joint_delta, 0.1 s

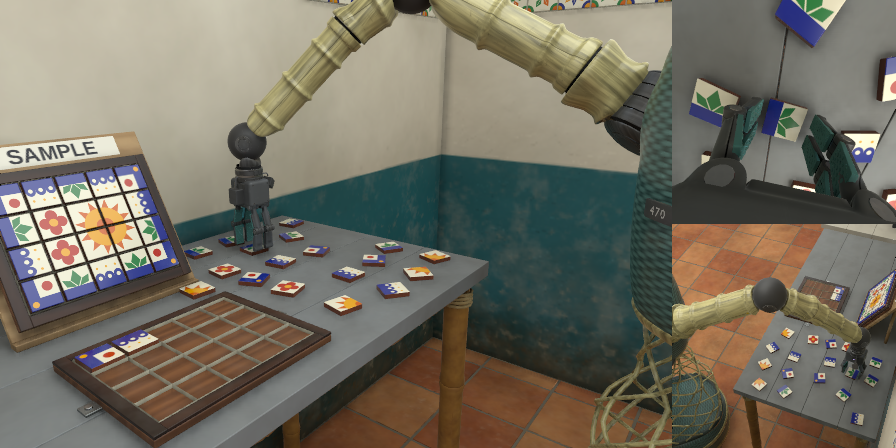R joints 127 26 -2 81 -20 -45 -47, 818 -516 31, 0 0 -100, -63 78 0, 63. Torso joints 620. Base. Camera 723 671 410, -8 -96 -28, -100 9 -1

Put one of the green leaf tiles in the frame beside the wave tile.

R495501501499500504500500 B500500500
